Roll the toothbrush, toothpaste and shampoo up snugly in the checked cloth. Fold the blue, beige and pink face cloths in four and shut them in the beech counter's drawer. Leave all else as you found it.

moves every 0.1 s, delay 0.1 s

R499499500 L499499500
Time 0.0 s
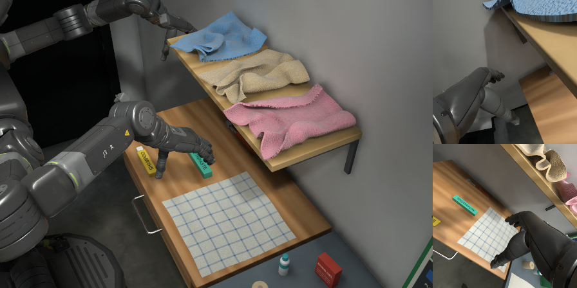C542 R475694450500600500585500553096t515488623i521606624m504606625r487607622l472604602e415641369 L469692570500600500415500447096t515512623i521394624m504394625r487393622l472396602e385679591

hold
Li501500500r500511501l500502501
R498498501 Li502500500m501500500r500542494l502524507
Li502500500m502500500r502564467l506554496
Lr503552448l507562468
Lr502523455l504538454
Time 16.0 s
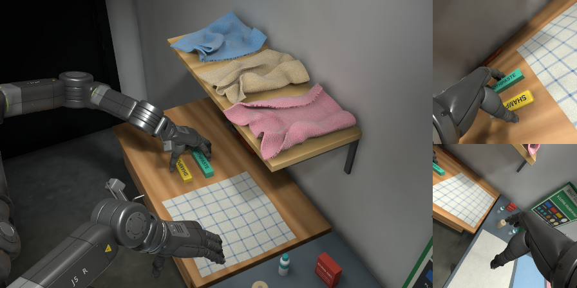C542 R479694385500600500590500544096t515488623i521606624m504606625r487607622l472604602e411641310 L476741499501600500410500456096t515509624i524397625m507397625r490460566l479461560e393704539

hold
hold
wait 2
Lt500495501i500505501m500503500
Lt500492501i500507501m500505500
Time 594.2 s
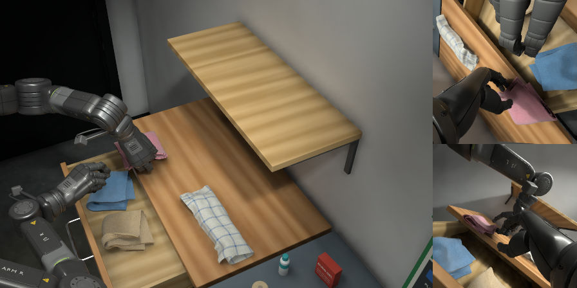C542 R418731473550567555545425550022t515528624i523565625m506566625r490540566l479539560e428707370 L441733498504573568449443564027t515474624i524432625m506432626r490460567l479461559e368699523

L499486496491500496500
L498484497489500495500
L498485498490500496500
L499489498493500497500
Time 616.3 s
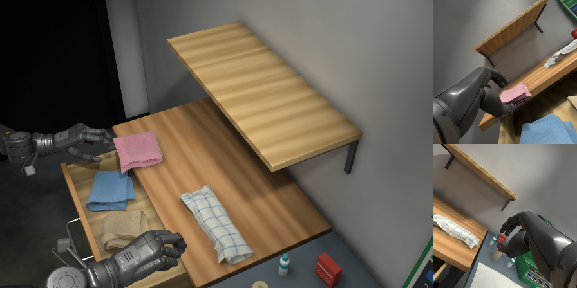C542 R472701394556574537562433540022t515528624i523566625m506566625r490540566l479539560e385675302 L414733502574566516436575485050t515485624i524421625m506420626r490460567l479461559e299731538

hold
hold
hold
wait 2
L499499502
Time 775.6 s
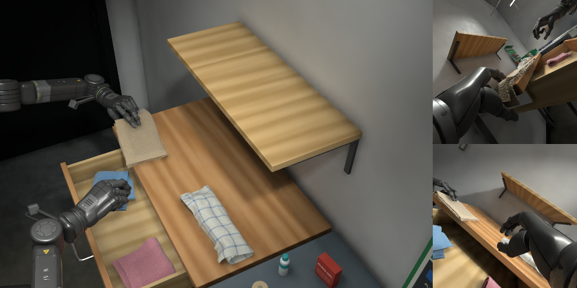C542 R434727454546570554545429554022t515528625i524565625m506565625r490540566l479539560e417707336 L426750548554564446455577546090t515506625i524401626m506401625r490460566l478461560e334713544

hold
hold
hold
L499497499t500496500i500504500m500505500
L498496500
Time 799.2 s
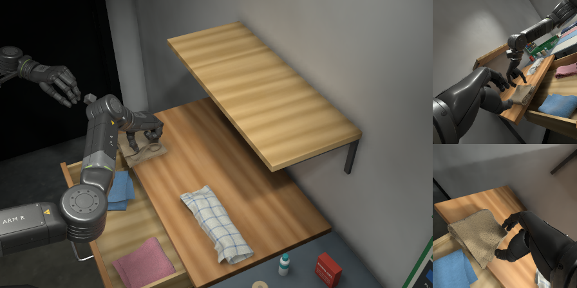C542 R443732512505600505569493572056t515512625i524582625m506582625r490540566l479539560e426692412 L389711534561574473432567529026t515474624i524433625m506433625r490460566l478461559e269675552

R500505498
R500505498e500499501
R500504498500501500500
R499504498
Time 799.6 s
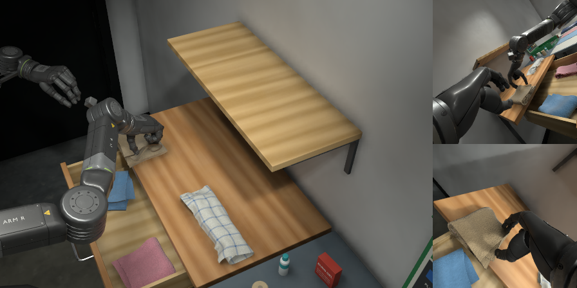C542 R443735511505600505570493571056t515512625i524582625m506582625r490540566l479539560e426692412 L389711534561574473432567529026t515474624i524433625m506433625r490460566l478461559e269675552

R499505498
R499505498500501500500
R500504498
R500504498
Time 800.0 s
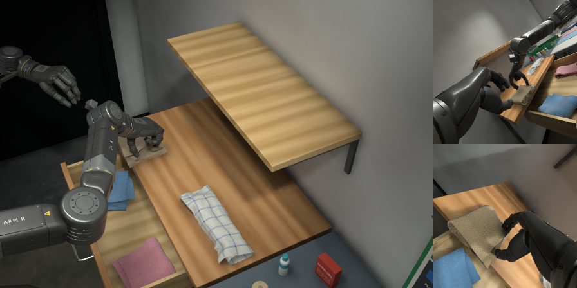C542 R443737511505600504571493570056t515512625i524582625m506582625r490540566l479539560e425693412 L389711534561574473432567529026t515474624i524433625m506433625r490460566l478461559e269675552

R500504498
R500503498500501500500
R499502498
hold
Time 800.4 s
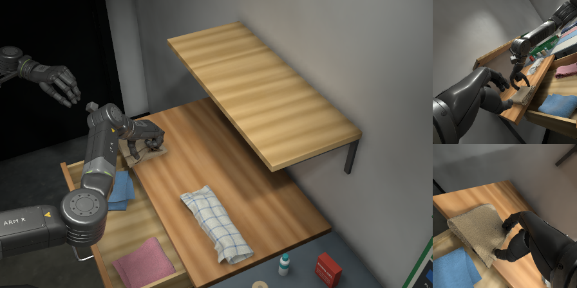C542 R443739511505600504571494570056t515512625i524582625m506582625r490540566l479539560e425694411 L389711534561574473432567529026t515474624i524433625m506433625r490460566l478461559e269675552

hold
R500499499t500499500
hold
Rt500495500i500504500m500504500
R499499498t500488499i500511500m500509500
R498499497t500486499i500513500m500509500
R497499497t501487499
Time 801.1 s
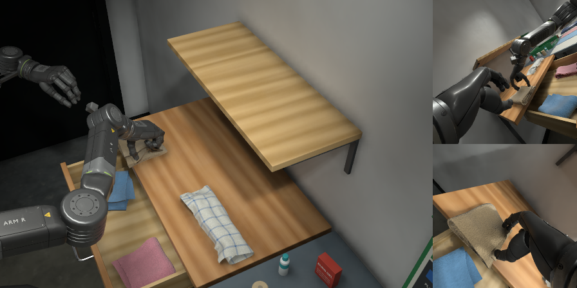C542 R443739511505600504571494570063t515508624i524586625m506586625r490540566l479539560e425695411 L389711534561574473432567529026t515474624i524433625m506433625r490460566l478461559e269675552

R496499497i500501500
R496499496501500499500t500497500m500501500
R497499496t500502501i501500500
R497499497t500509501i500499500m500497500l500500499
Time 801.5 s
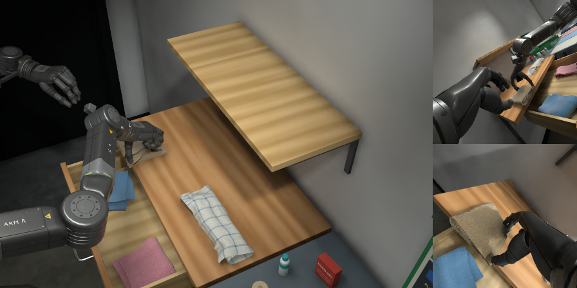C542 R442739510505600505571493570082t515496624i524594625m506592625r490540566l479539560e426695410 L389711534561574473432567529026t515474624i524433625m506433625r490460566l478461559e269675552

Rt500514502i500496501m500495500r500500497l500500497
Rt500517501i499493501m500492500l501500497
Rt500512500r500500497
Rt500504500i500497500m500497500r500500497l501501498
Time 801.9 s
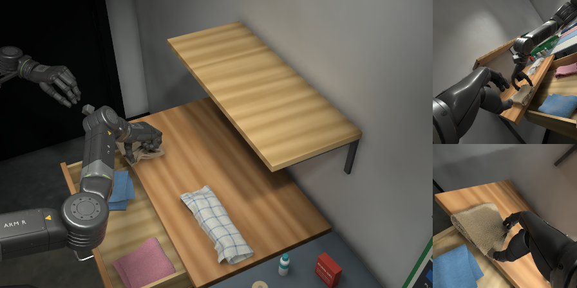C542 R441739509506600505571492570066t515508625i524591626m506587625r490540564l479539557e426695410 L389711534561574473432567529026t515474624i524433625m506433625r490460566l478461559e269675552

Rt500500499i500497499m500498500l500500498
Ri500497499m500497500r500500497l500500498
Rt500498499m500498500r500501498l500500498
Rt500500499i500497500m500497500l500501499
Rr500501501l500500501
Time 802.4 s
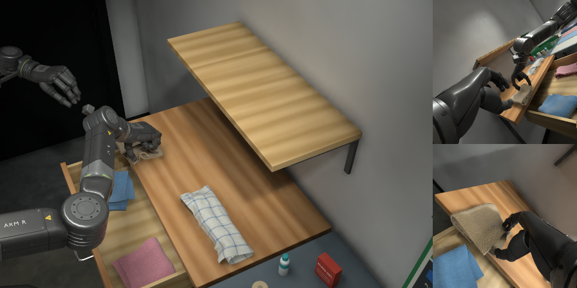C542 R441739509506600505571492570057t515512624i523586625m506582625r490540560l479540554e426695410 L389711534561574473432567529026t515474624i524433625m506433625r490460566l478461559e269675552

Rt500501500r500500502l500500502
Rm500498500r500500503
Ri500499500l501499502
Rr500500502
hold
Ri500499500r500500501l500500501
Rr500500501
Rl500500501
hold
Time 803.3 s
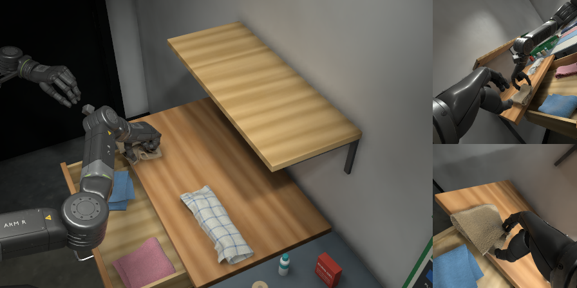C542 R441739509506600505571492570054t515512624i523583625m506579625r490541564l479539558e426695410 L389711534561574473432567529026t515474624i524433625m506433625r490460566l478461559e269675552

hold
hold
hold
Rr500500501
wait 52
R499497499
R499496499t500495500i501504500m500505500l500500501
R499494499t500488500i501510500m500513500r500500501
R500491498t500485500i500513500m500516500l500500501
R500489498m500512500
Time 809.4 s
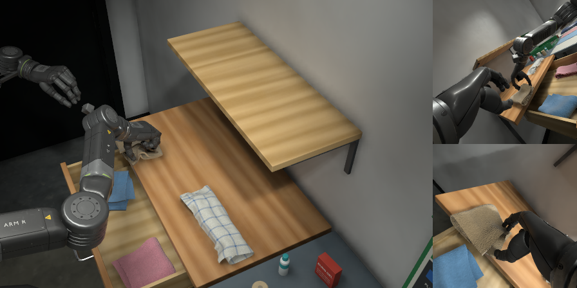C542 R441738509506600505571492570063t515508624i524587626m506585625r490541565l479539559e426695410 L389711534561574473432567529026t515474624i524433625m506433625r490460566l478461559e269675552

R499487498
R499487499
R499486499m500501500
R499487498
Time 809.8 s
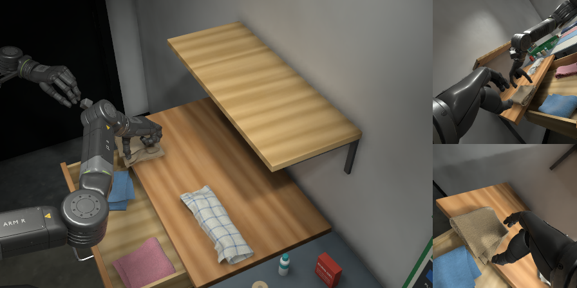C542 R441734509506600505571492570085t515497624i523597626m506596625r490541566l479539559e426693410 L389711534561574473432567529026t515474624i524433625m506433625r490460566l478461559e269675552

R498487498
R498488498
R498490498
R499493498
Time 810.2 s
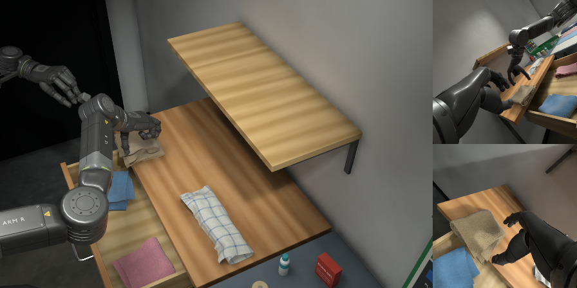C542 R441729509506600505571492570085t515497624i523597626m506597625r490541566l479539559e427691410 L389711534561574473432567529026t515474624i524433625m506433625r490460566l478461559e269675552

R500495499
hold
R499498499
hold
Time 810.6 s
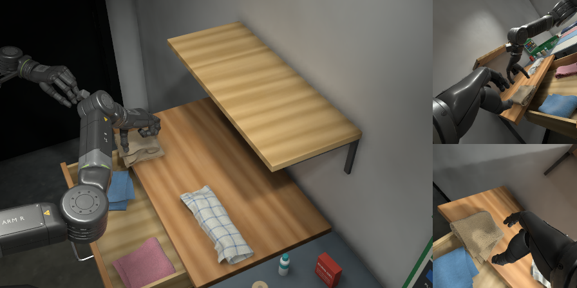C542 R441727509506600505571493570085t515497624i523597626m506597625r490541566l479539559e427690410 L389711534561574473432567529026t515474624i524433625m506433625r490460566l478461559e269675552

hold
hold
R498499499501500500500
R496500499502501499500e501498499
R493500498503502497500e501500499
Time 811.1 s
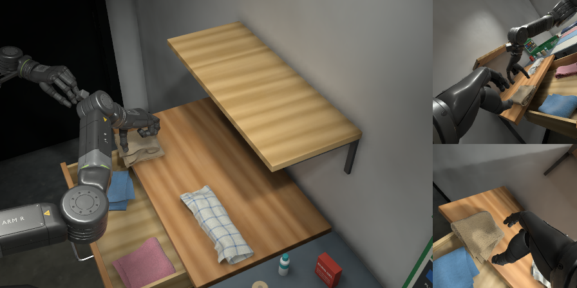C542 R440727509506600506571492569085t515497624i523597626m506597625r490541566l479539559e427690410 L389711534561574473432567529026t515474624i524433625m506433625r490460566l478461559e269675552

R491500498504503495500
R488502498505504494500
R487503499506505494500
R486504499506505493500
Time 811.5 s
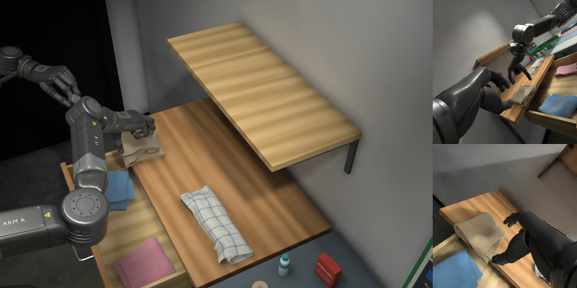C542 R436728509513598512574482565085t515497624i523597626m506597625r490541566l479539559e427691409 L389711534561574473432567529026t515474624i524433625m506433625r490460566l478461559e269675552

R486504499506505493500
R488505499506504493500
R489505500506504493500
R490505500506504493500
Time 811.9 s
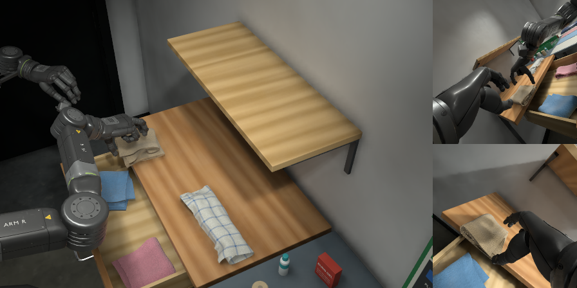C542 R431730509525595519576469558085t515497624i523597626m506597625r490541566l479539559e426695410 L389711534561574473432567529026t515474624i524433625m506433625r490460566l478461559e269675552

R491506499505504492500
R492507500505504492500
R493509500505504492500e494508507
R493509500506504491500e493508507
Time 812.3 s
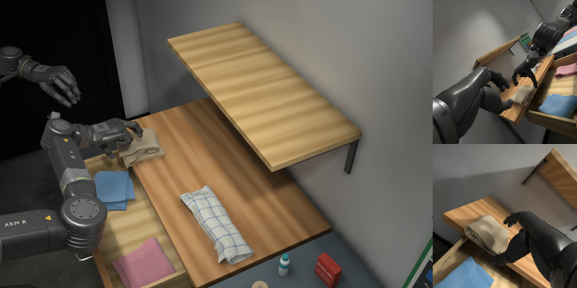C542 R428733510536590525575456550085t515497624i523597626m506597625r490541566l479539559e424700412 L389711534561574473432567529026t515474624i524433625m506433625r490460566l478461559e269675552

R493509500506504491500e492510507
R494510499505504493500e492511507
R495511499504503494500
R497510500503502495500
